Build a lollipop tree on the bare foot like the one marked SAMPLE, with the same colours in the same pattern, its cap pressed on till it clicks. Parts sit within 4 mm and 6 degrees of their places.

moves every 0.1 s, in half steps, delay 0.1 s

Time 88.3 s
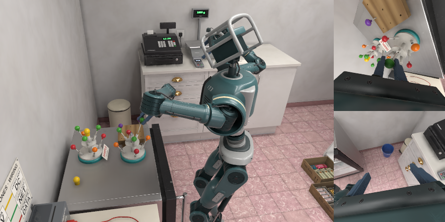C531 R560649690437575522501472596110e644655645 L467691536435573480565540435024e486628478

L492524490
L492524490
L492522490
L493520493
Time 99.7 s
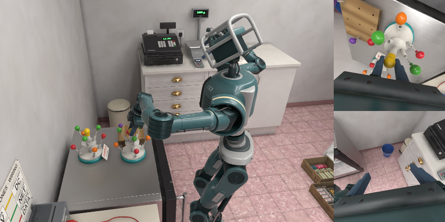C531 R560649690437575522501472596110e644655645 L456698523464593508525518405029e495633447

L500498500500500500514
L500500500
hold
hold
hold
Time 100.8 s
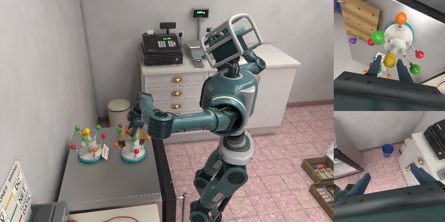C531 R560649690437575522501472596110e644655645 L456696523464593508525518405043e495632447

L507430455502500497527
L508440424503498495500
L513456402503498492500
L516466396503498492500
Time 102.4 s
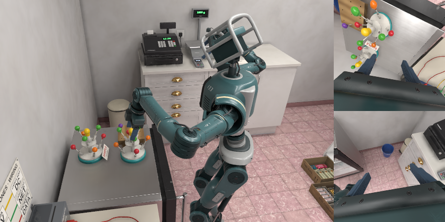C531 R560649690437575522501472596110e644655645 L461676492472595512528520406070e516633423

hold
hold
hold
hold
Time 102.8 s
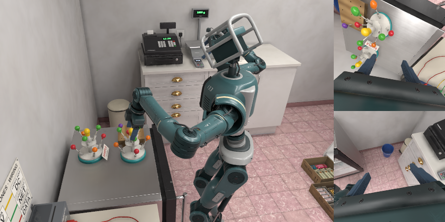C531 R560649690437575522501472596110e644655645 L461676492472595512528520406070e516633423

done
